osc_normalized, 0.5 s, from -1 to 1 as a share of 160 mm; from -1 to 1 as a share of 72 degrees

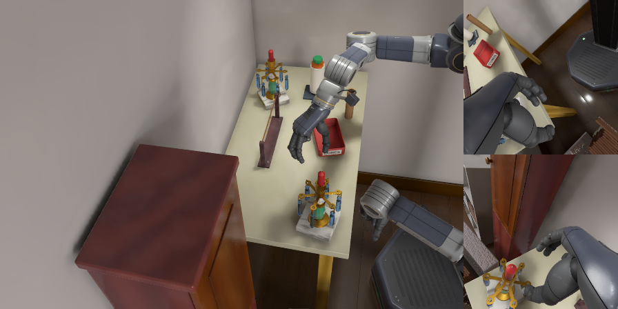R 556 2 296, -8 28 -96, 95 30 0, 60, tips 15 9 124, 23 84 126, 6 84 125, -10 40 66, -21 39 60. L 403 170 142, 8 19 -98, 37 91 21, 40, tips 15 -19 124, 23 -74 125, 6 -74 125, -10 -40 66, -21 -39 60. Base. Camera 724 829 1215, 5 -68 -73, -99 5 -11

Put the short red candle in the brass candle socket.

[0.117, -0.194, 0.070, 0.001, 0.002, 0.001, -0.24, 0.000, 0.000, 0.000, 0.000, 0.000, 0.000, 0.000, 0.000, 0.000, 0.000, 0.000, 0.000, 0.000, 0.000, 0.000, 0.000, -0.002, 0.000, 0.000, 0.000, 0.000, 0.16, 0.000, 0.000, 0.000, 0.000, 0.000, 0.000, 0.000, 0.000, 0.000, 0.000, 0.000, 0.000, 0.000, 0.000, 0.000, 0.000, 0.000, 0.000]
